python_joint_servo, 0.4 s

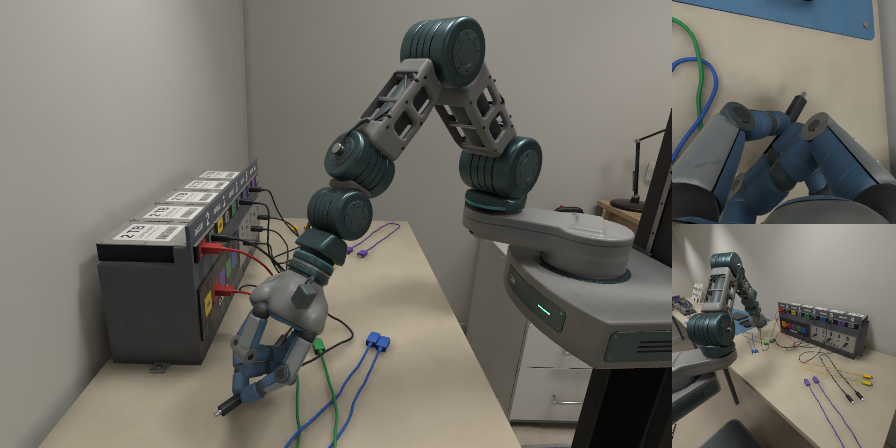R joints 35 -65 38 108 -9 -6 79, 640 221 57, 47 44 -77, 68 -73 -1, 0, tips 0 -5 155, -23 0 95, 0 9 155, 16 0 125. Torso joints 581. Base. Camera 574 665 434, -9 -94 -33, -100 8 3
arm.servo_j([0.606, -1.134, 0.668, 1.890, -0.148, -0.101, 1.386])
arm.gripper.move(0.000)
arm.move_thumb(0.000, -0.005, 0.155)
arm.move_index(-0.023, 0.000, 0.095)
arm.move_middle(0.000, 0.009, 0.155)
arm.move_ring(0.016, 0.000, 0.125)
torso.move(0.581)
base.move(0.000, 0.000, 0.000)

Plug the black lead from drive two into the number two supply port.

arm.servo_j([0.599, -1.331, 0.337, 2.188, 0.094, -0.089, 1.699])
arm.move_thumb(0.000, 0.009, 0.146)
arm.move_index(-0.024, 0.000, 0.098)
arm.move_middle(0.000, -0.008, 0.144)
arm.move_ring(0.020, 0.000, 0.120)
